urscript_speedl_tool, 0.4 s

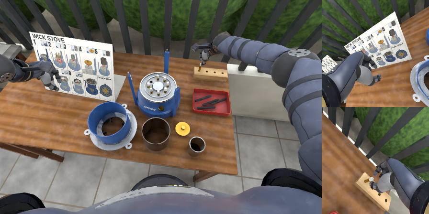R 224 617 643, 0 100 0, -8 0 100, 12, tips 15 28 124, 15 66 125, 6 44 74, -10 40 66, -21 39 59. L -400 482 380, 0 100 -1, 9 -1 -100, 12, tips 15 -28 124, 15 -66 125, 6 -44 74, -10 -40 66, -21 -39 60. Base. Head -5 60. Camera 736, 0 87 50, 100 0 0

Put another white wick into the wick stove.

speedl(in_tool([0.001, 0.001, 0.035, 0.00, 0.00, 0.00]), a=5) # right
rq_move(248) # right
set_thumb([0.000, 0.017, 0.000]) # right
set_index([0.002, -0.019, 0.000]) # right
set_middle([0.000, 0.000, 0.000]) # right
set_ring([0.000, 0.000, 0.000]) # right
set_little([0.000, 0.000, 0.000]) # right
speedl(in_tool([0.000, 0.000, 0.000, 0.00, 0.00, 0.00]), a=5) # left
rq_move(224) # left
set_thumb([0.000, 0.000, 0.000]) # left
set_index([0.000, 0.000, 0.000]) # left
set_middle([0.000, 0.000, 0.000]) # left
set_ring([0.000, 0.000, 0.000]) # left
set_little([0.000, 0.000, 0.000]) # left
set_base([0.000, 0.000, 0.000])
set_head([0.00, 0.00])
